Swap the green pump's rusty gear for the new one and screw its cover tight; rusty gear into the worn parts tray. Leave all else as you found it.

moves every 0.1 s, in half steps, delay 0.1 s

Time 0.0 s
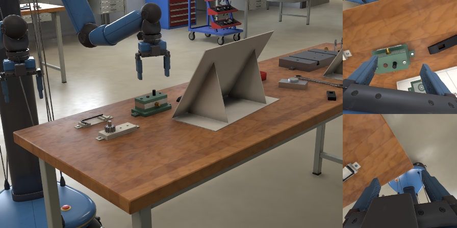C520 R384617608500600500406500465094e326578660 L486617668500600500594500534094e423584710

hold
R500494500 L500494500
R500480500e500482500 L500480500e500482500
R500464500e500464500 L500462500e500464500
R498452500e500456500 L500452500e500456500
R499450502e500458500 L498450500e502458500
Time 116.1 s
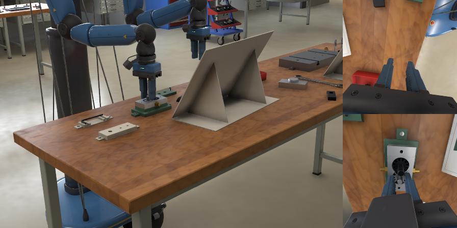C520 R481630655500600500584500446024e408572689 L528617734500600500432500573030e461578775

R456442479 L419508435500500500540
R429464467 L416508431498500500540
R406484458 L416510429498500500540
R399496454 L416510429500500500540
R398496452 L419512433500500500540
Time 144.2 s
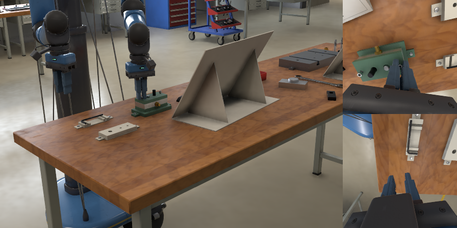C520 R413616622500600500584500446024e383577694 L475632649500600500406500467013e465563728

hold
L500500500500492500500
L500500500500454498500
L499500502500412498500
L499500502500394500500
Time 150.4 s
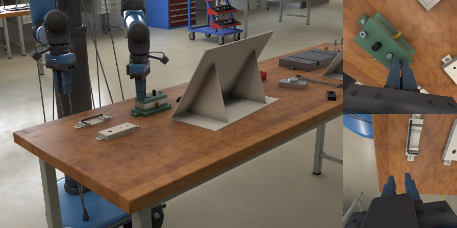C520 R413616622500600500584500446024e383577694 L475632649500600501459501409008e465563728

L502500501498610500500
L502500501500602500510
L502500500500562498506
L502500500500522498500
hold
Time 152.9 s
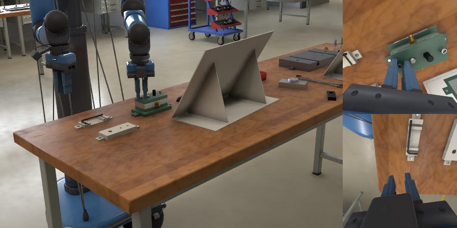C520 R413616622500600500584500446024e383577694 L476632649500600500597500526014e465563728

L500500500500392500500
L500498500500392500500
L500498500500390500500
L500500500500390500500
L500500500500390500500
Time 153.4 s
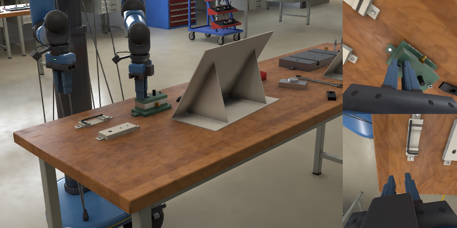C520 R413616622500600500584500446024e383577694 L476632649500600500526500596014e465563728

L500500500500390500500
L500498500500390500500
L500498500500390500500
L498500500500392500486
L498500500500392500500
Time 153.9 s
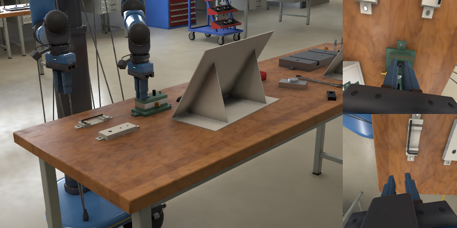C520 R413616622500600500584500446024e383577694 L476632649500600500430500571014e465563728

L500500502502398500500
L502500500500436500500
L502500500500478498500
hold
L502500500500500500500
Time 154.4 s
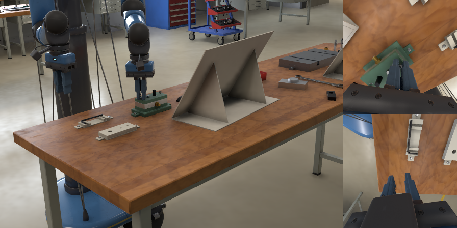C520 R413616622500600500584500446024e383577694 L475632649500600500400500509009e465563728

hold
hold
L502500500500546500500
L502500500500594500500
L502500500500610500500
L502500500500610500500
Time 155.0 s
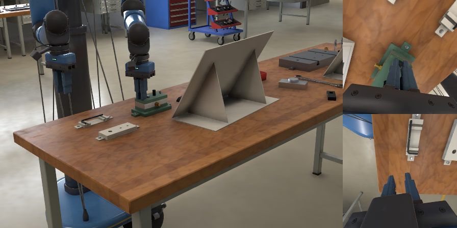C520 R413616622500600500584500446024e383577694 L475632649500600500420500559009e465563728

L502500500500612500500
L502500500500612500500
L500500500500612500500
L500500500500610500500
L500500500500610500500
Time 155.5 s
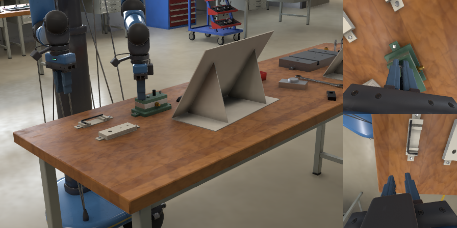C520 R413616622500600500584500446024e383577694 L475632649500600500501500600009e465563728

L500500502500610502500
L500500502500610502500
L500500502500608500500
L500500502500610500500
L500500502500610500500
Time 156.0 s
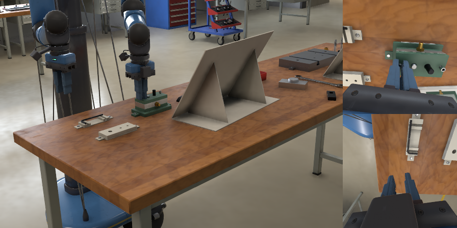C520 R413616622500600500584500446024e383577694 L475632649500600500587500549009e465563728

L500500502500610500500
L500500502500610500500
L502500501500608500500
L502500501500608500500
L502500501500610500500
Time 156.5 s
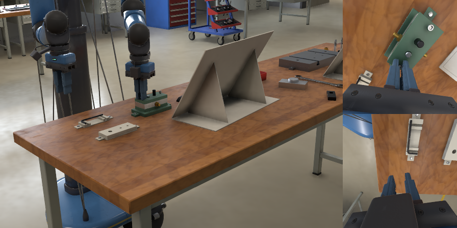C520 R413616622500600500584500446024e383577694 L475632649500600500581500441009e465563728

L502500501500610500500
L502500501500610500500
L502500501500610500500
L502500501500610500500
L502500501500610500500
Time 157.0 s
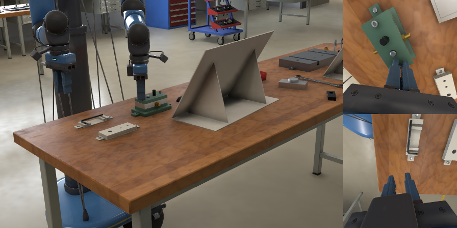C520 R413616622500600500584500446024e383577694 L475632649500600500499500400009e465563728

L502500501500608500500
L502500501500608500500
L502500501500610500500
L502500501500602500510
L502500501500564500506
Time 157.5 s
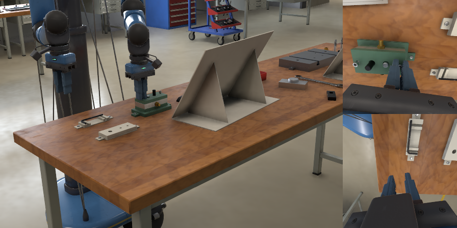C520 R413616622500600500584500446024e383577694 L475632649500600501410501457009e465563728

hold
hold
L502498500500500500500
hold
L500500500498492500500
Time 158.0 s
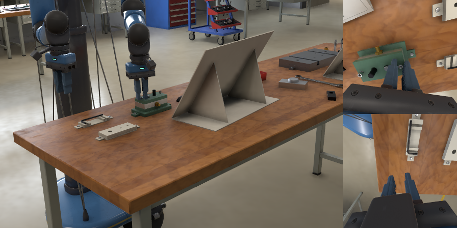C520 R413616622500600500584500446024e384577694 L476632649500600501406501467015e465563728

L500500500500452500500
L500500500500412500500
L500498500500394500500
L500500502500390500500
L500500500500390500500
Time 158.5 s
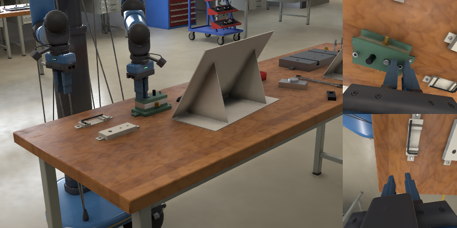C520 R413616622500600500584500446024e383577694 L476632649500600500455500411015e465563728

L498500500500390500500
L498498500502390500500
L498500500502390500500
L500500500500392500500
L500500500500392500500
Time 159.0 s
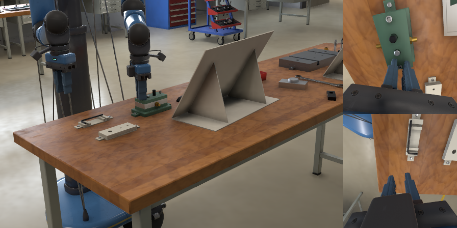C520 R413616622500600500584500446024e383577694 L475632649500600500554500416015e465563728

L500498500500390500500
L500498500500390500500
L500500502500390500500
L500500500500390500500
L500500500500390500500
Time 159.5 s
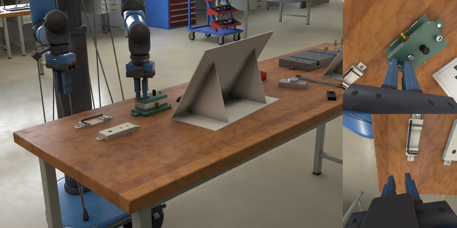C520 R413616622500600500584500446024e383577694 L475632650500600500600500495015e465563728

L500498500500390500500
L500498500502390500500
L500500500500390500500
L500500500500392500500
L500500502500392500500
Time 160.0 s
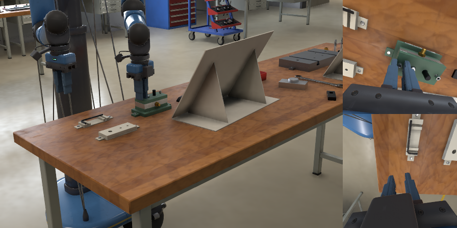C520 R413616622500600500584500446024e383577694 L475632649500600500555500584015e465563728

L500498500500390500500
L500500500500390500500
L500500500500390500500
L500500500500390500500
L500500500500390500500
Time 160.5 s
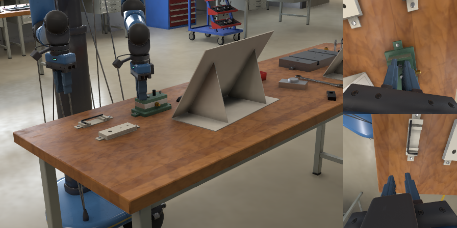C520 R413616622500600500584500446024e383577694 L476632649500600500446500584015e465563728

L500498500500390500485
L500498502500392500500
L500500500500398500500
L498500500500436500500
hold
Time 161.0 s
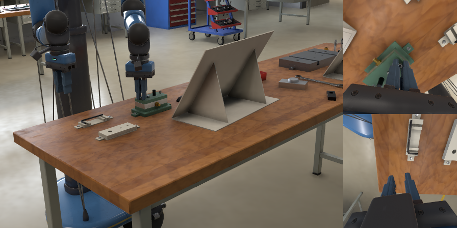C520 R413616623500600500584500446024e383577694 L475632650500600500401500510009e465563728

L502500500
hold
hold
hold
L502500500500546500500
L502500500500592500500
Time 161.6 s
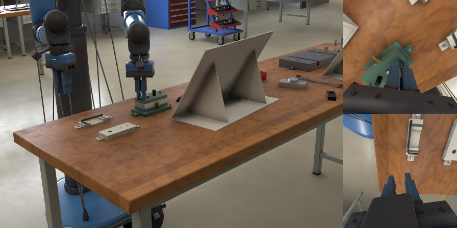C520 R413616622500600500584500446024e383577694 L475632650500600500401500514009e465563728

L502500500500608500500
L502500500500610500500
L500500500498610500500
L500500500498610500500
L500500500500610500500
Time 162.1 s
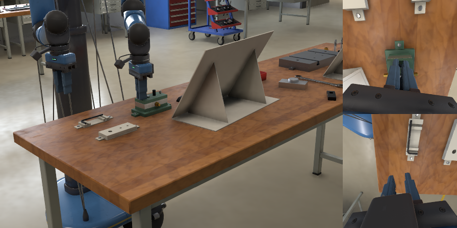C520 R413616622500600500584500446024e383577694 L475632649500600500460500592009e465563728

L500500500500610500500
L500500500500610500500
L500500502500610500500
L500500502500610500500
L500500502500610500500
